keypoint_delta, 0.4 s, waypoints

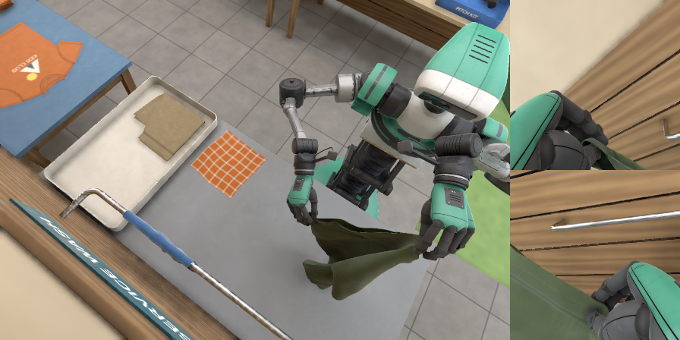R 229 848 220, 49 62 -61, -65 -20 -73, 0, tips 15 49 120, 19 60 126, 3 57 124, -13 52 122, -28 54 109. L 370 583 95, -18 76 -62, 26 64 72, 0, tips 13 -48 121, 22 -54 125, 2 -55 125, -12 -48 122, -27 -50 109. Base. Camera 1234, 5 91 41, 100 -6 0

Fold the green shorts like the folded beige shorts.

R494457495464526501465522502t505526484i500475489m501490495r500500500l500500500 L519511473495501503495502503t506472483i497521489m502512494r500500499l500500500 B500500500
